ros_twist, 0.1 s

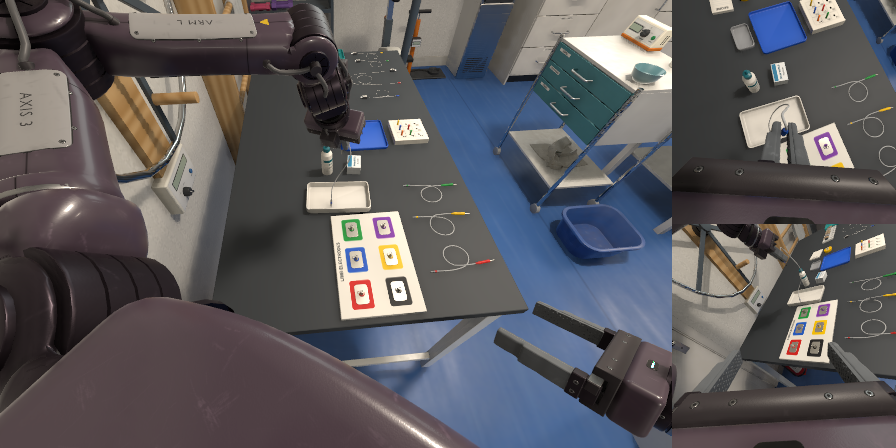R 344 -112 1081, 27 86 -42, 79 -45 -41, 110. L 581 313 1040, 48 10 -87, 20 -98 0, 8. Camera 117 40 1455, 50 32 -80, 53 -85 0

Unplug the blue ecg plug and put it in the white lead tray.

right_twist: {linear: {x: 0.000, y: -0.006, z: -0.001}, angular: {x: 0.00, y: 0.00, z: 0.00}}
right_gripper: {position: 0.110}
left_twist: {linear: {x: 0.031, y: -0.050, z: -0.185}, angular: {x: -0.01, y: 0.06, z: 0.12}}
left_gripper: {position: 0.008}
